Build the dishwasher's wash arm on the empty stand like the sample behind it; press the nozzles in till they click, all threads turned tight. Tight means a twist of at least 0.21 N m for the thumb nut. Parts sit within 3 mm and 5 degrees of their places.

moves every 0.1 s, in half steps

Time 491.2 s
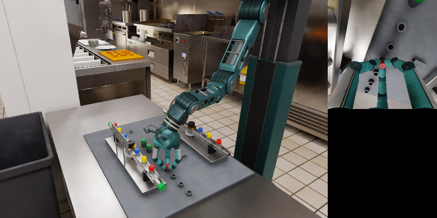C525 R504639419500600500590500544011t500486651i512507651m488507651e562578477

Rt500533476i461478463m539478463
R501486503t500532477i462478464m538478464
R501462506500502500500t500531478
R501452527500510500500
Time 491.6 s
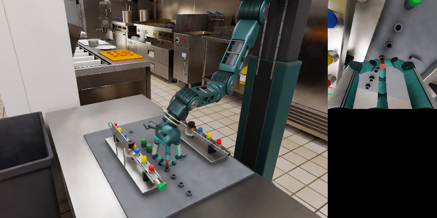C525 R504633420500600500591500542010t500487651i512507651m488507651e562578478

R503460562500520500500
R505472589500528500500
R506480597500532500500
R506484601501534498500
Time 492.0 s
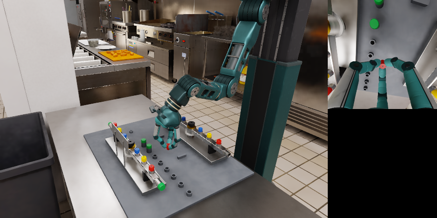C525 R505627440500600499598500522010t500487651i512507651m488507651e567585488

R505486599501534498500
R505486599503534499500
R507484600503534499500
R505484599502534501500
